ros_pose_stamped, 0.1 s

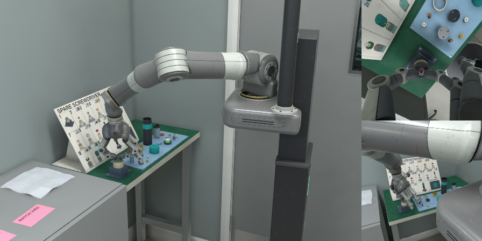R 612 90 68, 4 -15 -99, -93 -38 2, 11, tips 0 -19 158, 30 94 176, 0 15 160, -30 94 176. Base. Camera -200 1776 899, 29 -90 -34, -95 -30 0
pose: {position: {x: 0.6117, y: 0.0896, z: 0.0680}, orientation: {x: 0.828, y: -0.555, z: 0.058, w: 0.050}}
gripper: {position: 0.0106}
thumb: {thumb_x: 0.0000, thumb_y: -0.0188, thumb_z: 0.1577}
index: {index_x: 0.0303, index_y: 0.0941, index_z: 0.1764}
middle: {middle_x: 0.0000, middle_y: 0.0151, middle_z: 0.1600}
ring: {ring_x: -0.0303, ring_y: 0.0941, ring_z: 0.1760}
base: {forward: 0.0000, left: 0.0000, turn_left: 0.000}

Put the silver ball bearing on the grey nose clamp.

pose: {position: {x: 0.6119, y: 0.0898, z: 0.0686}, orientation: {x: 0.828, y: -0.555, z: 0.057, w: 0.051}}
gripper: {position: 0.0000}
thumb: {thumb_x: 0.0000, thumb_y: -0.0198, thumb_z: 0.1582}
index: {index_x: 0.0303, index_y: 0.0950, index_z: 0.1764}
middle: {middle_x: 0.0000, middle_y: 0.0139, middle_z: 0.1605}
ring: {ring_x: -0.0303, ring_y: 0.0943, ring_z: 0.1760}
base: {forward: -0.0001, left: 0.0000, turn_left: 0.000}
